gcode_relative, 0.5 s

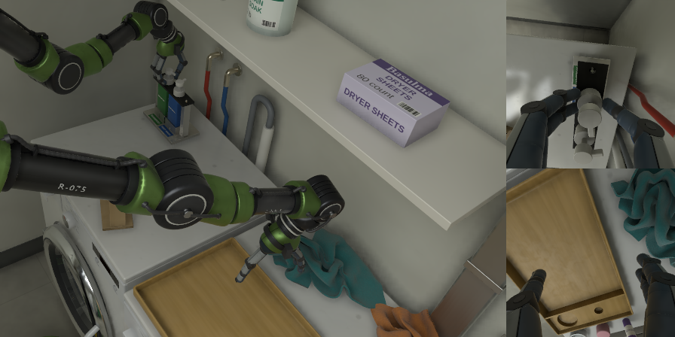R 661 -165 138, 0 0 -100, 100 0 0, 126, tips 0 -75 146, 12 74 147, -12 74 147. L 612 589 170, 0 -1 -100, 95 31 -1, 31, tips 0 25 145, 12 -23 147, -12 -23 146. Base. Camera 233 -753 1086, 36 65 -67, 92 -35 15

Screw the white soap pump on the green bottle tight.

T2 G91 G1 X-0.7 Y-0.7 Z-0.9 A-0.3 B0.2 C-52.0 S12.3
T2 M100 (thumb) 0.0 -7.1 -1.7
T2 M100 (index) 0.0 5.3 -1.7
T2 M100 (middle) 0.0 4.2 -0.8
